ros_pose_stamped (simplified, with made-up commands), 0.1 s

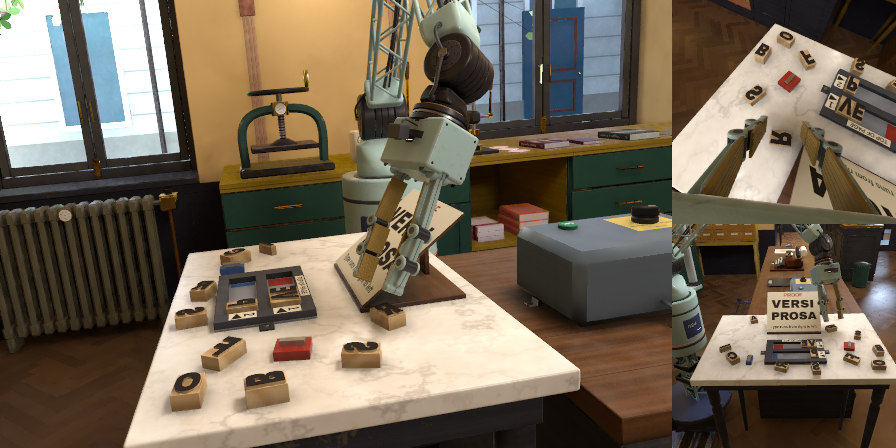R 916 172 88, 36 -35 -87, -68 -73 1, 68. Base. Camera 1707 354 356, -93 -29 -23, -28 96 -8
pose: {position: {x: 0.9159, y: 0.1717, z: 0.0876}, orientation: {x: 0.899, y: -0.353, z: 0.240, w: 0.098}}
gripper: {position: 0.0675}
base: {forward: 0.0000, left: 0.0000, turn_left: 0.000}

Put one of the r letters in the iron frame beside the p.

pose: {position: {x: 0.9165, y: 0.1726, z: 0.0841}, orientation: {x: 0.899, y: -0.354, z: 0.240, w: 0.095}}
